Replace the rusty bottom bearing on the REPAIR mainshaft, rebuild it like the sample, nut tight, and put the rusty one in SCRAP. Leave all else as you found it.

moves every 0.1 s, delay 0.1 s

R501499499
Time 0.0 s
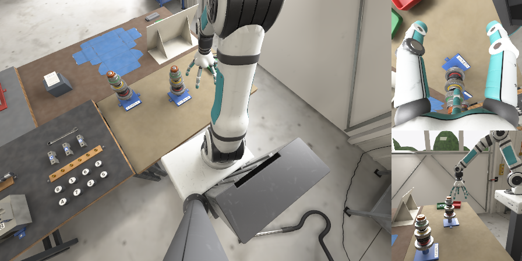C568 R511656402500600500416500447158t500410647i585472647m553573647r447573647l415472647e521532321

B500498500
B499491500
B497482500
B495472500
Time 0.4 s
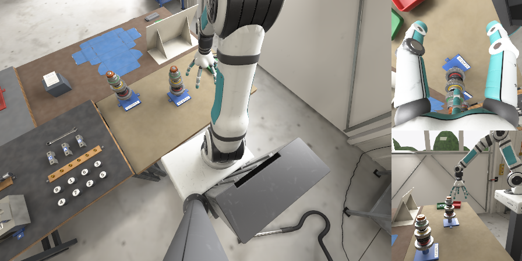C568 R512656402501600500416500447158t500410647i585472647m553573647r447573647l415472647e521532321

B494464501
B493457501
B492451501
B491446501
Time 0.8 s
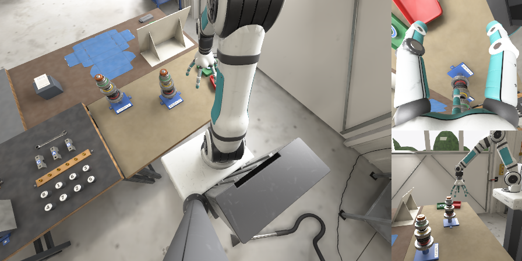C568 R512656402500600500415500447158t500410647i585472647m553573647r447573647l415472647e519532320

B491441501
B490439500
B490437500
B490437501
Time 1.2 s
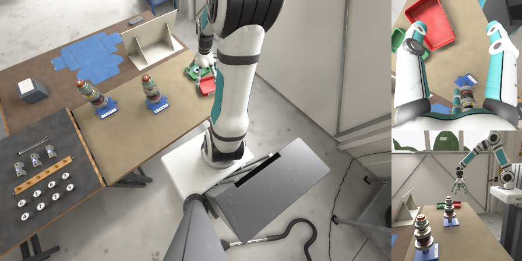C568 R511656402500600500416500447158t500410647i585472647m553573647r447573647l415472647e517532320

B490439501
B491442501
B491445501
B492450501
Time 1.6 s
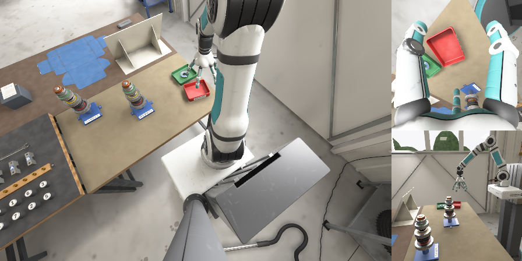C568 R511656402500600500416500446158t500410647i585472647m553573647r447573647l415472647e517533320

B493457500
B494464500
B495472500
B497481501
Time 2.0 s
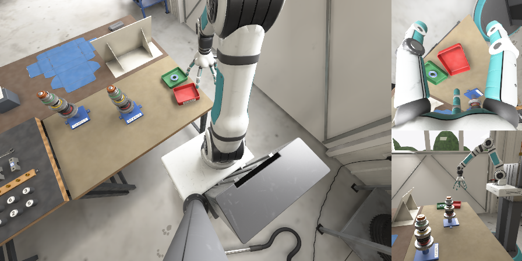C568 R511656402500600500416500447158t500410647i585472647m553573647r447573647l415472647e518533320

B499490500
hold
hold
hold
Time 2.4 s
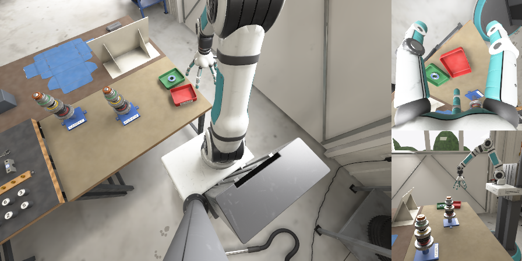C568 R511656402500600500416500446158t500410647i585472647m553573647r447573647l415472647e520532321

hold
hold
R501493499t500502500i498501500m499499500r501499500l502501500
R500484499500501500500t500505500i495502500m497496500r503496500l505502500
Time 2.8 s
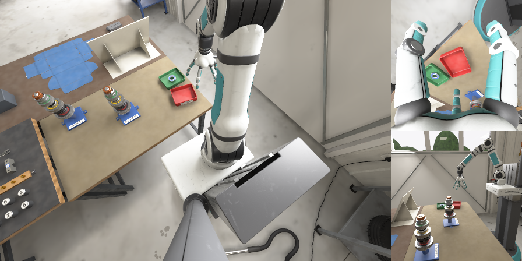C568 R511656402500600500416500447158t500410647i585472647m553573647r447573647l415472647e520532321

R496471498500504500500t500508500i492503500m495493500r505493500l508503500
R491461496500509500500t500510500i491503500m494492500r506492500l509503500
R481458494501517500500t500510500i490503500m494491500r506491500l510503500
R472461492500526500500t500508500i490503500m494491500r506491500l510503500
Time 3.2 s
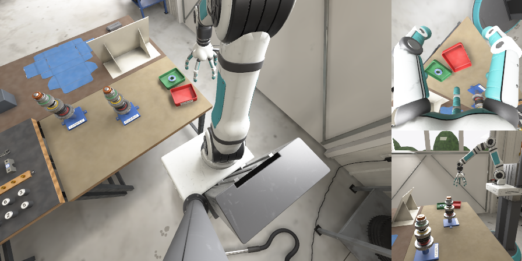C568 R508643401500600500411500455144t500420647i576475647m547565647r453565647l424475647e521530315

R463471490500534501500t500506500i490503500m494491500r506491500l510503500
R458480489500539501500t500505500i490503500m494491500r506491500l510503500
R456489488499541501500t500506500i490503500m493491500r507491500l510503500
R457496488499541501500t500507500i490503500m493491500r507491500l510503500
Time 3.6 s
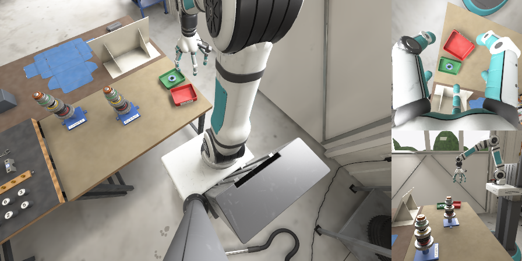C568 R492632397500600501400500506122t500428647i564479647m540554647r460554647l436479647e519528308

R458499489500541500500t500508500i489503500m493491500r507491500l511504500
R458499489500541500500t500508500i489504500m493491500r507491500l511504500
R457499488500541501500t500508500i489504500m493491500r507491500l511504500
R457500488500541501500t500509500i495502500m497496500r503496500l505501500
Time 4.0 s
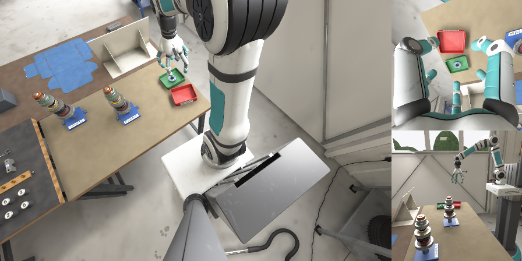C568 R473631392501600500422501562098t500438647i552483647m532544647r468544647l448483647e515528308

R456499488500542501500t500509500i495502500m497496500r503496500l505501500
R456499488500542501500t500509500
R456499488500542501500t500505500
R456500488500543501500t500505500
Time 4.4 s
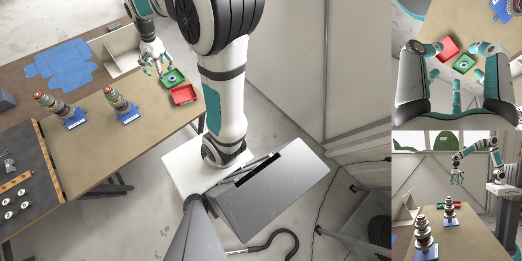C568 R453631387501600500473500596084t500448647i547485647m529540647r471539647l453484647e509530310

R456499488500543501500t500507499i490503498m494492498r506492498l510504498
R457499488500542501500t500502500i499500500m500500499r500500499l501501500
R457499488500542501500m501501500r499501500l499500500
R456499488500543501500
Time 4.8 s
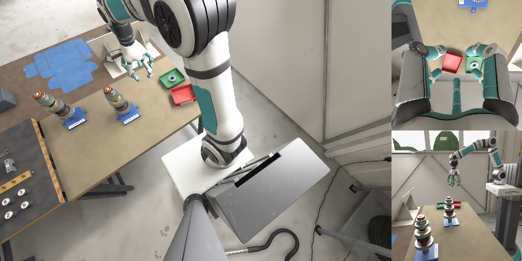C568 R436631383501600500528500596073t500454647i541487646m525535646r475535646l459487646e501533313

R455499488500543501500
R455499488500544501500
R455499488500544501500
R454499488500544501500
